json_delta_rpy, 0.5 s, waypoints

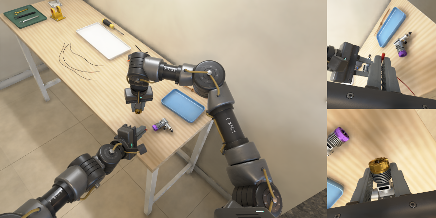R 630 -380 99, 7 -3 -100, 59 81 2, 30. L 504 -270 173, 13 -92 -36, -33 30 -90, 4. Camera 173 109 920, 35 -53 -77, -77 -63 9

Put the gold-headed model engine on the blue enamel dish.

{"right": {"position": {"x": -32.6, "y": 10.3, "z": 20.8}, "rotation": {"roll": 7.3, "pitch": 0.1, "yaw": 36.5}, "grip": 0.00}, "left": {"position": {"x": 0.2, "y": -0.1, "z": -0.2}, "rotation": {"roll": 0.1, "pitch": 0.1, "yaw": 0.1}, "grip": 0.00}}
